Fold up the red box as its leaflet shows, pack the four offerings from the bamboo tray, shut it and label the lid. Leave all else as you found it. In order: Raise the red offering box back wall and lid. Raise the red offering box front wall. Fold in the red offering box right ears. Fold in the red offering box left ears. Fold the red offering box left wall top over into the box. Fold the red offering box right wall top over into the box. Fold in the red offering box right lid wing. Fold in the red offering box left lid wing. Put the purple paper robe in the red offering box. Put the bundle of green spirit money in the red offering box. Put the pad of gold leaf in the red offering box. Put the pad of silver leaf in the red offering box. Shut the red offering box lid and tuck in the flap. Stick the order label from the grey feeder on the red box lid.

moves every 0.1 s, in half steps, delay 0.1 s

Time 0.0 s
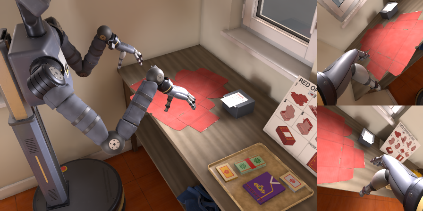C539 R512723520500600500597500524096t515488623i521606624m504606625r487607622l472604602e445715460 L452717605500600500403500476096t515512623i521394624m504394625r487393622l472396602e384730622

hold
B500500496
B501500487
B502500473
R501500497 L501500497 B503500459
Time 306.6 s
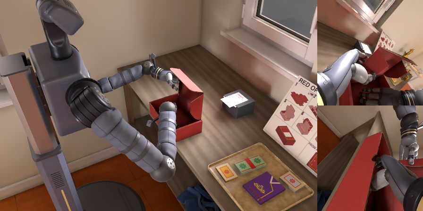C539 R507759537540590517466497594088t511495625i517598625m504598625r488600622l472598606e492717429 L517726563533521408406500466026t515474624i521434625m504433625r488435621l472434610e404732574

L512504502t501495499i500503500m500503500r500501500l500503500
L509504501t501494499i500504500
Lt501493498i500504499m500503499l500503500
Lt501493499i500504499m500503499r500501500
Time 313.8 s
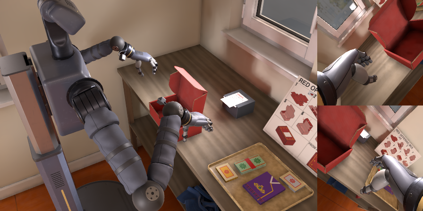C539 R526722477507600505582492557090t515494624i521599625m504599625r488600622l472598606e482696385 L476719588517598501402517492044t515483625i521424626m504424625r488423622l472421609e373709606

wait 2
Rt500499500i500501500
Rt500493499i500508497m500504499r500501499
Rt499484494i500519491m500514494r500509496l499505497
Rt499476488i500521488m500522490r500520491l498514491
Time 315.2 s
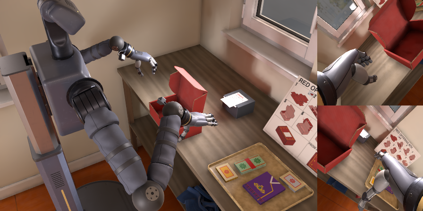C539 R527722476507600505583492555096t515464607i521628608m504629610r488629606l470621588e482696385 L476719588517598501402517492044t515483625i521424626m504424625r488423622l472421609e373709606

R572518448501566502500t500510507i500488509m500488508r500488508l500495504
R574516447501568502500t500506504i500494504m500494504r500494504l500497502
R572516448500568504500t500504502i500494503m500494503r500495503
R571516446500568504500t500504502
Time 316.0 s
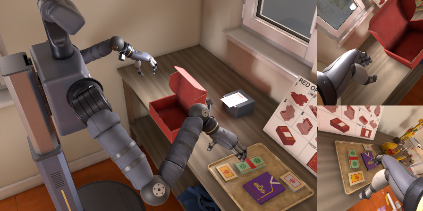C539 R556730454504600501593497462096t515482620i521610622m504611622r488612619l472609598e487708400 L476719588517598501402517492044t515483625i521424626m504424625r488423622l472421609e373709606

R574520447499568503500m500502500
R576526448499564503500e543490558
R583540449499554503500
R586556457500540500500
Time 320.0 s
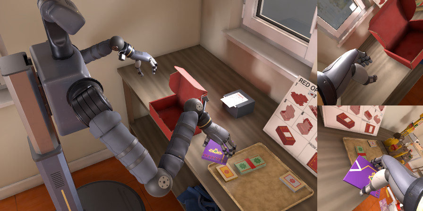C539 R546736470501600499594498466096t515490624i521601626m504600625r487599622l473594607e488714410 L476719588517598501402517492044t515483625i521424626m504424625r488423622l472421609e373709606

R392500584501438502500e488508498
R393502584501438502500e493508505
R396502585503440501500e497514519
R400500590501446502500e500520539
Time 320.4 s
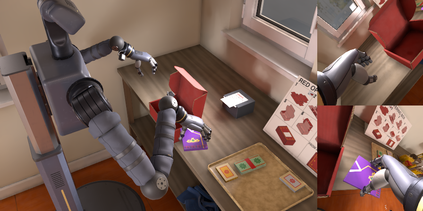C539 R523736488502600499599499511096t514489623i521600626m504600625r488599621l473594607e485716410 L476719588517598501402517492044t515483625i521424626m504424625r488423622l472421609e373709606

R412498593501458502500e504524563
R433500596501476502500e503530587
R455502598501490502500e502528603
R476502600e505518608
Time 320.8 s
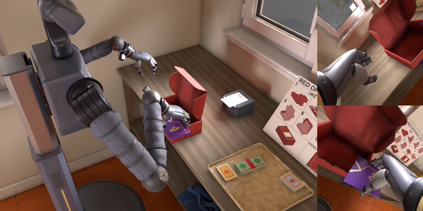C539 R505736508501600500591499541096t514489623i521600626m504600625r488599621l473594607e485722424 L476719588517598501402517492044t515483625i521424626m504424625r488423622l472421609e373709606

R490502605t501513503i500497501m501496501r500497501l499503499
R502504607
R508504590
R506502547502500499500t500512503m500495500r500498500
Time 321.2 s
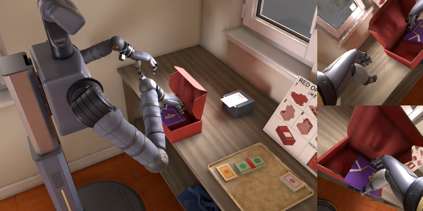C539 R502737530500600500591500542096t515490624i521601626m504600625r488599622l473596607e486724447 L476719588517598501402517492044t515483625i521424626m504424625r488423622l472421609e373709606

hold
hold
hold
R500500500
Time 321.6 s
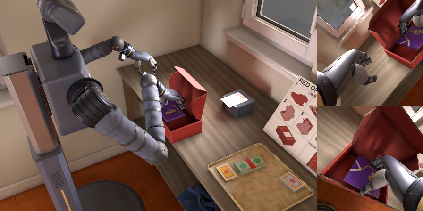C539 R502737536501600500591499542096t515490624i521601626m504600625r488599622l473597606e486723452 L476719588517598501402517492044t515483625i521424626m504424625r488423622l472421609e373709606

R501502502
R511524506
R524552512499500498500
R523572510t499511502i500495501
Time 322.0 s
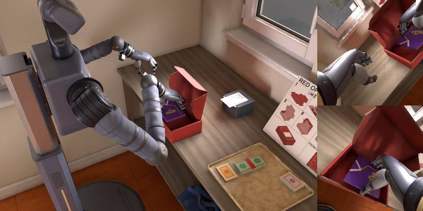C539 R503739537501600501591499542096t515490624i521601626m504600625r488599622l473597606e485724452 L476719588517598501402517492044t515483625i521424626m504424625r488423622l472421609e373709606

R512578504e490510480
R502568499500500500500
R499550498
R500528500
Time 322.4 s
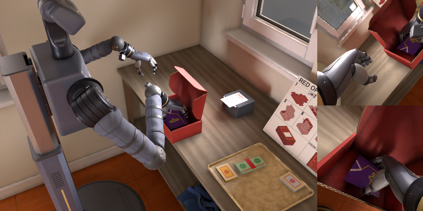C539 R506755538501600500591499542096t515490623i521601626m504600625r488599622l472597606e483726449 L476719588517598501402517492044t515483625i521424626m504424625r488423622l472421609e373709606

Rt499510502i500497501m500496500
Rt500504501i500499500m500498500r500499500
Rt500499500i500501500m500501500r500501500
Rt500498500i500502500m500502500r500502500l500502499
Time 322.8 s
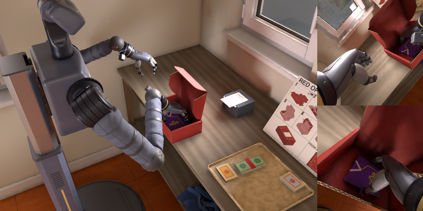C539 R506758538501600500591499542096t515489623i521601626m504600625r488599621l472597606e482726448 L476719588517598501402517492044t515483625i521424626m504424625r488423622l472421609e373709606

Rt500498499i500503499m500503500r500503500l500503499
Rt500497499i500503499m500504500r500504500l500504498
Rt500496498i500509496m500506499r500508499l500505497
Rt500498499i500508496m500505499l500506497
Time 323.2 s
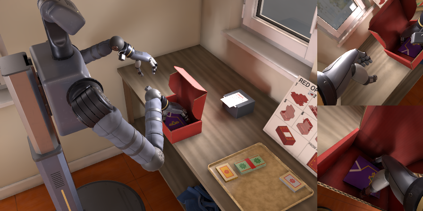C539 R506758538501600500591499542096t515485622i521603625m504604625r488603621l473600605e482726448 L476719588517598501402517492044t515483625i521424626m504424625r488423622l472421609e373709606

Ri500504498l499506497
Rt500501500i500502499
R500498500t500501501
R500466500
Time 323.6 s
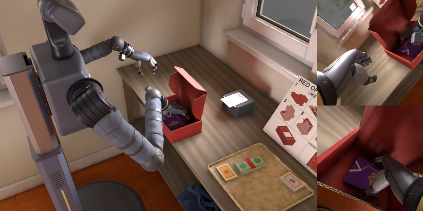C539 R506758538501600500591499542096t515485621i521605624m504608624r488609620l472605602e482726448 L476719588517598501402517492044t515483625i521424626m504424625r488423622l472421609e373709606

R499424498l500501499
R496406489
R488414477e523482504
R479442448l499503498
